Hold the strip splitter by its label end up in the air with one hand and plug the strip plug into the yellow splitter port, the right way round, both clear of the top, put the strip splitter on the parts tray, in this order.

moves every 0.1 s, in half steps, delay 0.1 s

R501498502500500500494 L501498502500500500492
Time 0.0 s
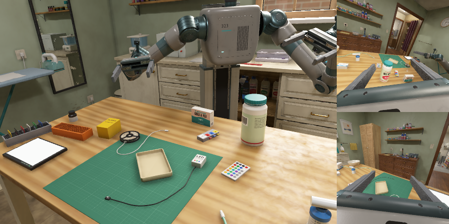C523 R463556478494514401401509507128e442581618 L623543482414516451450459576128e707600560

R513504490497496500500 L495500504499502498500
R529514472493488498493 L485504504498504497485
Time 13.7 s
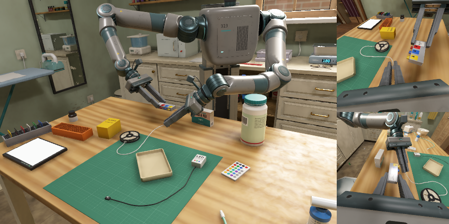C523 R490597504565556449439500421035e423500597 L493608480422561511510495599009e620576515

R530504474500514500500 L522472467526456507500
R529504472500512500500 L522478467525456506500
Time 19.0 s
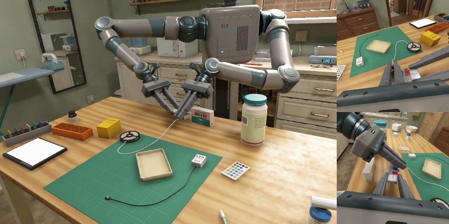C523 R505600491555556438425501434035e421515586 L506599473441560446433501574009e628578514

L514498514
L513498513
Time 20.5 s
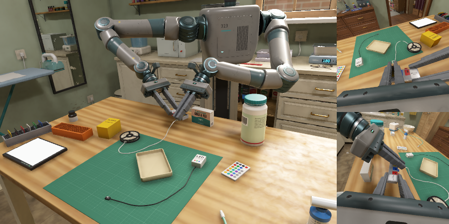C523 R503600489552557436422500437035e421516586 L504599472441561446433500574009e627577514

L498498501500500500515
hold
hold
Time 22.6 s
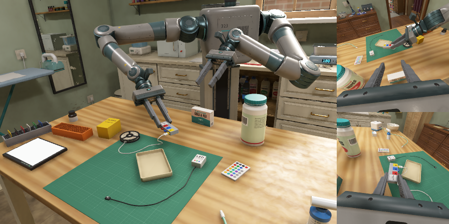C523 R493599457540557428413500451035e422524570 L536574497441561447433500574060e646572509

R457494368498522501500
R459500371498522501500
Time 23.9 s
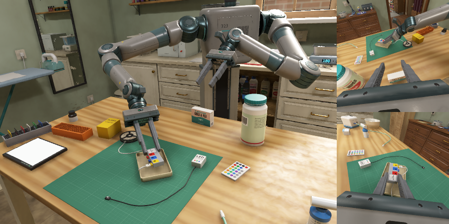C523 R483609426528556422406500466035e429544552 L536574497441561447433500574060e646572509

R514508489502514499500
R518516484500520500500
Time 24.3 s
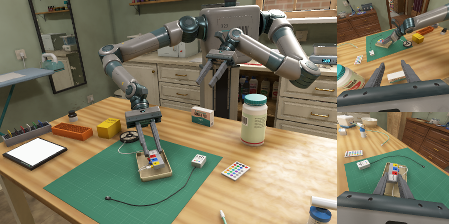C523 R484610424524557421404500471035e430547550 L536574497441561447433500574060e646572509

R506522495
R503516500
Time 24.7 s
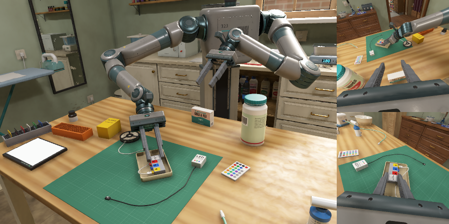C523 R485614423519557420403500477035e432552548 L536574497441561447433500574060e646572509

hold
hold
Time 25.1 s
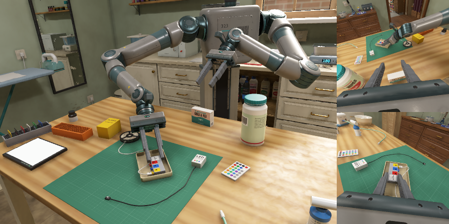C523 R485615423519557420403500477040e433552548 L536574497441561447433500574060e646572509

R502496503
R502484512
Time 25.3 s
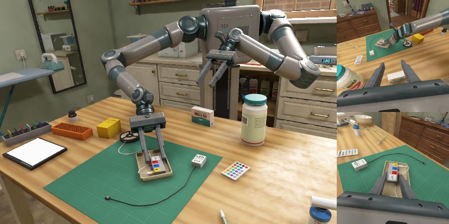C523 R485615423519557420403500477044e433552548 L536574497441561447433500574060e646572509

R498466520
R493434536
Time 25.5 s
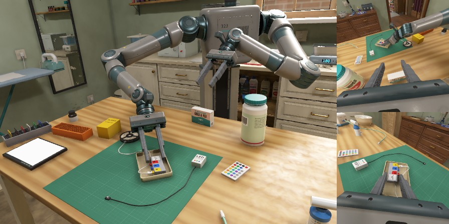C523 R485614423519557420403500477044e432552548 L536574497441561447433500574060e646572509

R490408551500500500512
R487390564
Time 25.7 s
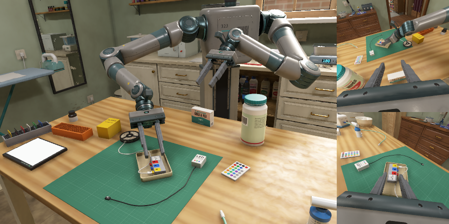C523 R484610426519557420403500477044e431549550 L536574497441561447433500574060e646572509

R486388570500500500522
R488400566
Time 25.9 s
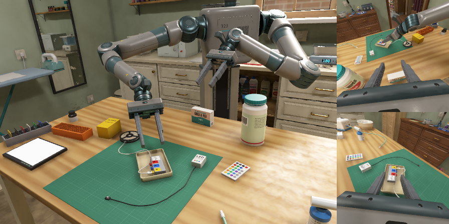C523 R484603429519557420403500478056e428543554 L536574497441561447433500574060e646572509

R491422553
R495448535
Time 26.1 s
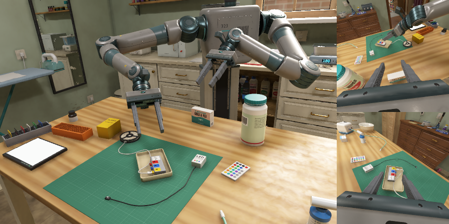C523 R482593436518557420403500478068e426536559 L536574497441561447433500574060e646572509

hold
hold
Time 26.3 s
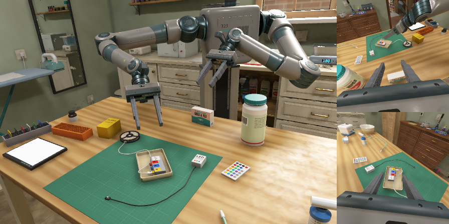C523 R482589438519557420403500478068e424532562 L536574497441561447433500574060e646572509

hold
hold
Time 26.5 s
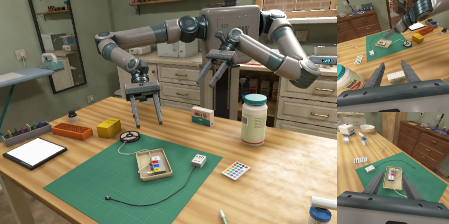C523 R481589439519557420403500478068e424531562 L536574497441561447433500574060e646572509

hold
hold
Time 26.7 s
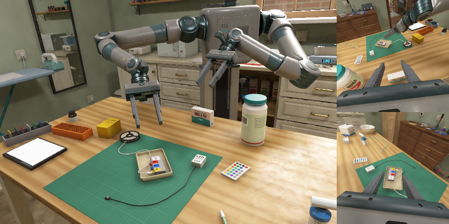C523 R481589439519557420403500477068e424531562 L536574497441561447433500574060e646572509

R502498503
hold
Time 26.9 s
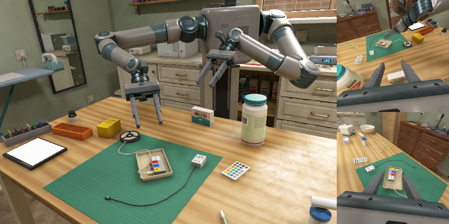C523 R481589439519557420403500477068e424531563 L536574497441561447433500574060e646572509

hold
hold
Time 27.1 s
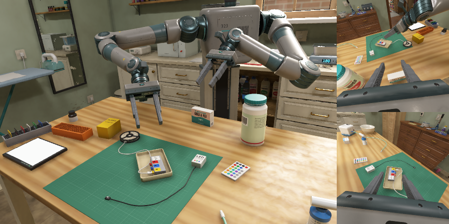C523 R481589439519557420403500477068e424531563 L536574497441561447433500574060e646572509

done
